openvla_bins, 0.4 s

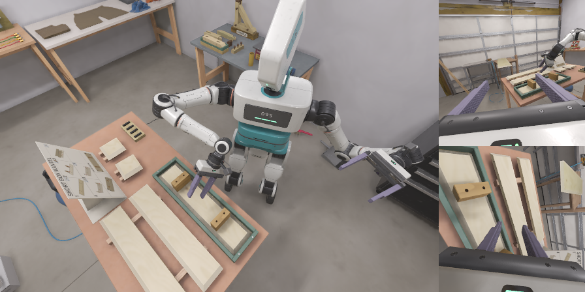R -101 214 882, -46 83 32, -78 -20 -60, 55. L 499 132 725, -91 38 -17, -41 -74 54, 128. Base. Camera 1015, -2 -59 -81

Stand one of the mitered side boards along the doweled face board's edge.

88 183 154 145 76 117 110 128 128 128 128 128 128 255 128 128 128
